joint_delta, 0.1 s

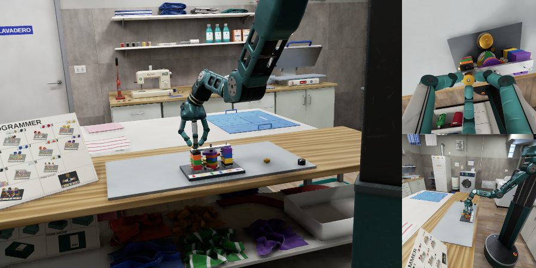R joints 38 34 63 27 -68 134, 530 -293 131, -1 0 -100, -100 -7 1, 24, tips 0 -21 150, 18 11 150, -16 9 151. Torso joints 835. Base. Camera -144 789 473, 50 -83 -23, -86 -50 -5

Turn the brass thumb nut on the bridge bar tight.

R519550406594413271499t500501500i499500500m501500499 B500500500
